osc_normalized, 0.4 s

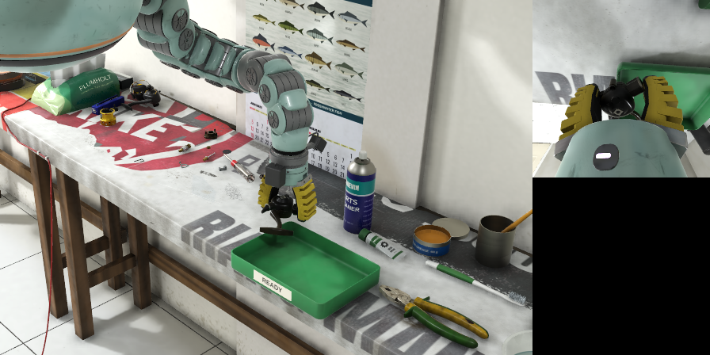R 340 -226 793, 0 1 -100, 22 -97 -1, 56. Camera -589 -1089 1512, 63 62 -46, 71 -71 2

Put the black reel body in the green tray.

[-0.104, -0.397, 0.004, -0.004, 0.000, -0.275, -0.08]
